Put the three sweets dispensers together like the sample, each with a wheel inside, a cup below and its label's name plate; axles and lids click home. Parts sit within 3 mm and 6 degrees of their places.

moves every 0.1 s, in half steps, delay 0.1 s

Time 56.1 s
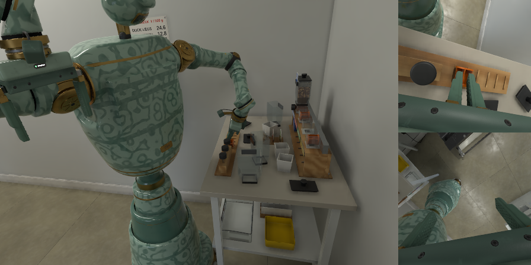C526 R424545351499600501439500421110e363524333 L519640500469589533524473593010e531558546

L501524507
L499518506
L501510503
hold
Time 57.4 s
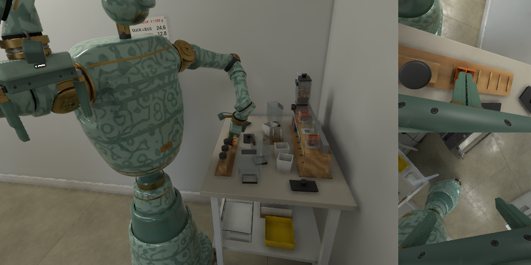C526 R424545351499600501439500421110e363524333 L519641501469589533524473593001e531558546

L518420494503484488500
L534424491506470481500
L550442484507456475500
L560458482506446470500
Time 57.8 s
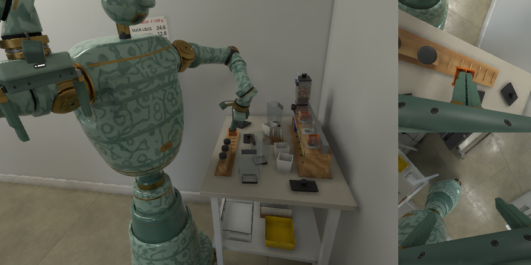C526 R424545351499600501439500421110e363524333 L526626499475592530500469595001e531550549

L564466482504442469500
L562470483504440469500
L558474481502440470500
L555478482500438470500
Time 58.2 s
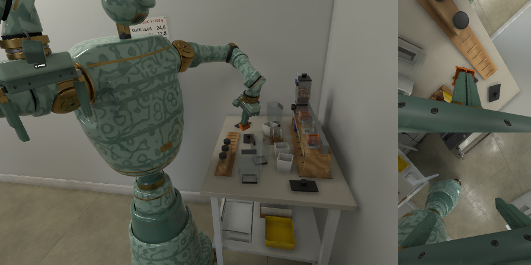C526 R424545351499600501439500421110e363524333 L539619495485596524452472583001e531548549

L555480482499438471500
L555480484497436471500
L555478484495436472500
L555478484494434473500
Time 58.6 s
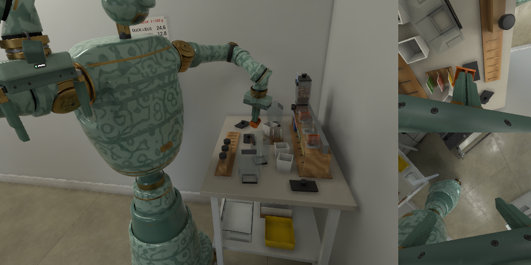C526 R424545351499600501439500421110e363524333 L552615491496598517415488551001e532547549

L553480483491434476500
L553480483489434476500
L553478483486434477500
L553478483485434478500
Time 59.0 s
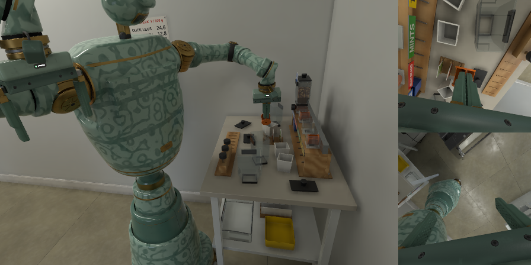C526 R424545351499600501439500421110e363524333 L563611487507599510400507503001e532546548

L553478483483436480500
L553478483482436481500
L553478483479436482500e508492492
L555478482477436483500
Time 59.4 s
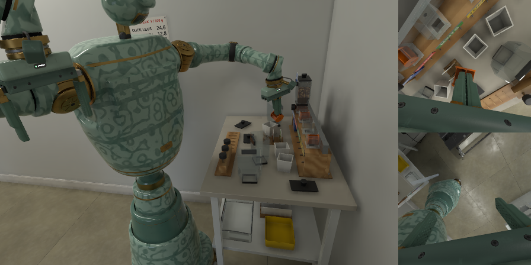C526 R424545351499600501439500421110e363524333 L575606484519598503413518454001e534546547

L557476483476438485500
L560476482475440487500
L565476480474440489500
L568482479474444489500
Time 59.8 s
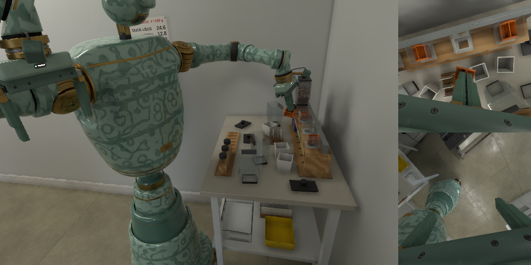C526 R424545351499600501439500421110e363524333 L589601480529596496445513417001e536546544

L573488477473446491500
L562502481477458492500
L542520488485474494500
L522524494493488497500
